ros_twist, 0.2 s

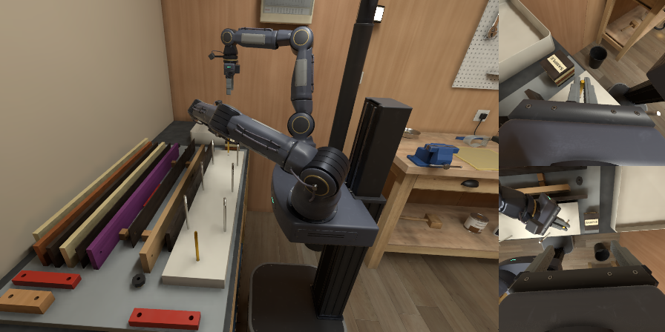R 388 -407 371, 0 0 -100, 0 -100 0, 110. L 385 -341 168, -54 -52 -66, -69 72 0, 7. Base. Camera 264 777 590, 1 -88 -47, -100 -3 4

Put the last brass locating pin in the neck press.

right_twist: {linear: {x: 0.000, y: 0.000, z: 0.000}, angular: {x: 0.00, y: 0.00, z: 0.00}}
right_gripper: {position: 0.110}
left_twist: {linear: {x: -0.001, y: 0.000, z: -0.041}, angular: {x: 0.00, y: 0.00, z: 0.00}}
left_gripper: {position: 0.000}
cmd_vel: {linear: {x: 0.000, y: 0.000}, angular: {z: 0.00}}
